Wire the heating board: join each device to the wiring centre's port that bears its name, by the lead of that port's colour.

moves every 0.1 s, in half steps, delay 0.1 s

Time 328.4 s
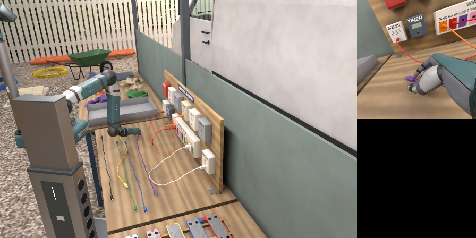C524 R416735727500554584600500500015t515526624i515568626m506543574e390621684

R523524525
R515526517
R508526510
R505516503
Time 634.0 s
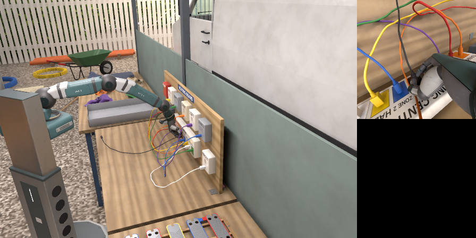C524 R497715660567564463473568568003t520532607i518556610m507545562e399616640

hold
R506498499
R500498498
R496500499
R494500499
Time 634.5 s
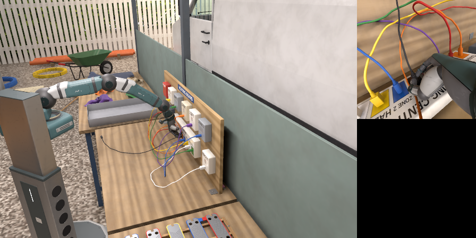C524 R497715660568564463474568569003t520532607i518556610m507545562e399615640

hold
hold
R496500501
hold
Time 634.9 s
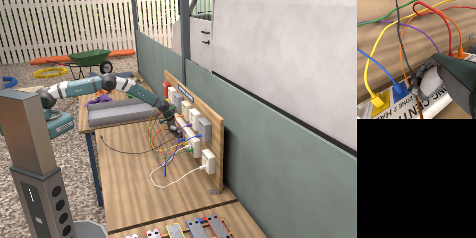C524 R497715660568564463474568569003t519532608i518556610m507545562e399615640

hold
R496498501t500513493
Rt499508495i502490493m500500503
Rt498500497i500502496m500499506
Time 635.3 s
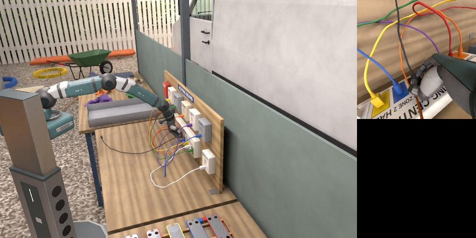C524 R497715660568564463474568569003t519532608i518556610m507545563e399614640

Rt498495500i499511498m500497509
R496498501t498493500i499512498m500499505
R496494501t499493501i499511500m500500503
R491480496500502502500t500497499i500504500m499501504
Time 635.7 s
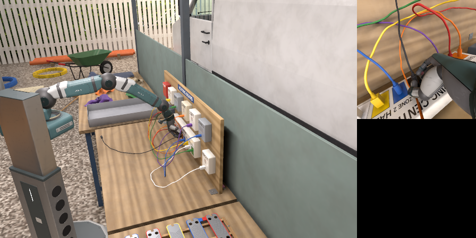C524 R496715660568564463474568569012t517527607i517566607m507542570e399614640

R481460492502504502500t500500499
R470436489504508501500
R458420487505512503500
R446414482505516505500
